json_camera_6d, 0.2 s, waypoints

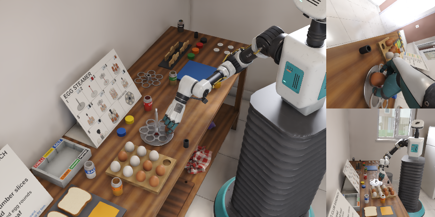R 31 88 1719, -40 63 67, -19 66 -73, 32, tips 15 14 124, 15 79 125, 6 43 72, -10 41 62, -22 40 56. Base. Camera 1268, -1 -74 -67
{"arm": {"position": [0.031, 0.088, 1.719], "rotation": [0.897, 0.420, 0.141, -0.194, 0.658, -0.728], "gripper": 0.032, "thumb": [0.015, 0.014, 0.124], "index": [0.015, 0.079, 0.125], "middle": [0.006, 0.043, 0.072], "ring": [-0.010, 0.041, 0.062], "little": [-0.022, 0.040, 0.056]}, "base": [0.000, 0.000, 0.000]}

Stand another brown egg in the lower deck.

{"arm": {"position": [0.032, 0.088, 1.719], "rotation": [0.903, 0.406, 0.140, -0.184, 0.659, -0.729], "gripper": 0.032, "thumb": [0.016, 0.015, 0.124], "index": [0.015, 0.079, 0.126], "middle": [0.006, 0.044, 0.073], "ring": [-0.010, 0.041, 0.065], "little": [-0.022, 0.040, 0.058]}, "base": [0.000, 0.000, 0.001]}
